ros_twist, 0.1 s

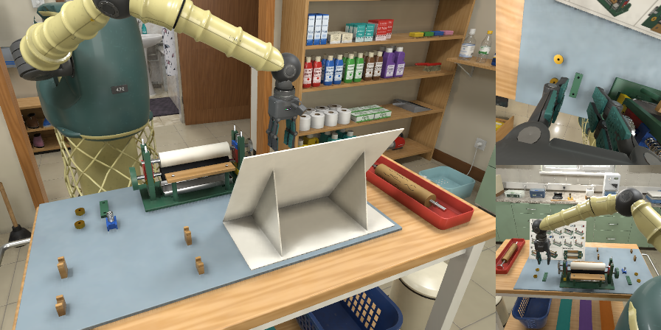R 767 285 997, -1 -1 -100, -29 -96 1, 45. Base. Camera 1476 -445 1439, -68 57 -46, 64 77 0

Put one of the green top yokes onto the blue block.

twist: {linear: {x: -0.003, y: 0.002, z: -0.185}, angular: {x: 0.00, y: 0.00, z: 0.00}}
gripper: {position: 0.049}
cmd_vel: {linear: {x: 0.000, y: 0.000}, angular: {z: 0.00}}
